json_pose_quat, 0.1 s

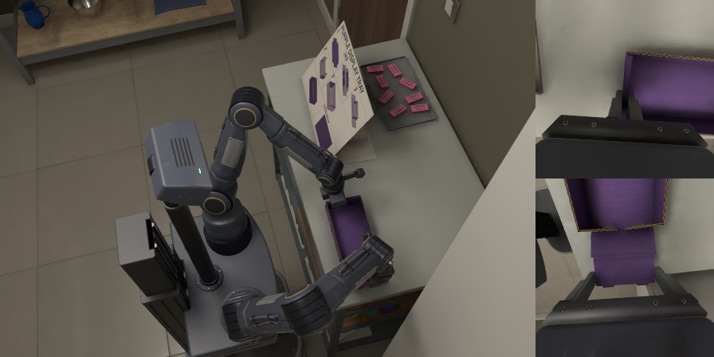R 435 -162 54, -1 -1 -100, 100 -5 -1, 103. L 438 125 30, 18 -1 -98, -6 -100 0, 9. Base. Camera 118 -613 1545, 6 51 -86, 97 -23 -6
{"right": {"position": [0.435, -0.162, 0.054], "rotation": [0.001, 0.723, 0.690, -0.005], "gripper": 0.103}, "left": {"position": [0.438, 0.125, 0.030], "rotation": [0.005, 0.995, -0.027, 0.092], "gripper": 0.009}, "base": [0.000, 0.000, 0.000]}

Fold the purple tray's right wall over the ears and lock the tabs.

{"right": {"position": [0.436, -0.141, 0.072], "rotation": [-0.001, 0.723, 0.691, -0.001], "gripper": 0.085}, "left": {"position": [0.438, 0.125, 0.028], "rotation": [0.004, 0.995, -0.028, 0.091], "gripper": 0.004}, "base": [0.000, 0.000, 0.001]}
